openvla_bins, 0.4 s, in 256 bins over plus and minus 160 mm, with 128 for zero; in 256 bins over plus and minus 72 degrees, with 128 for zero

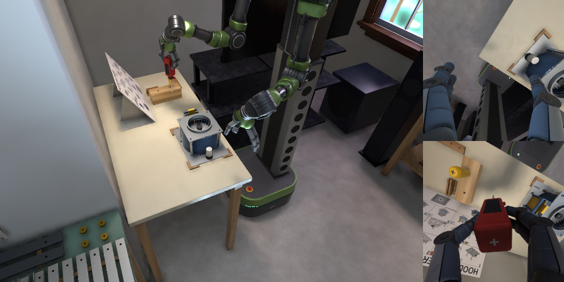R -223 -406 1479, -1 70 71, 81 43 -41, 35, tips 0 -26 144, 12 26 146, -12 26 146. L 124 -7 1173, -1 70 71, -81 -42 40, 126, tips 0 75 146, 12 -74 146, -12 -74 147. Base. Camera 1867, 1 -70 -71

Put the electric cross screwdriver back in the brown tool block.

84 106 163 128 148 149 41 128 128 128 128 128 128 128 128 128 128 128 128 128 128 128 254 128 128 128 128 128 128 128 128 128 128 128 128
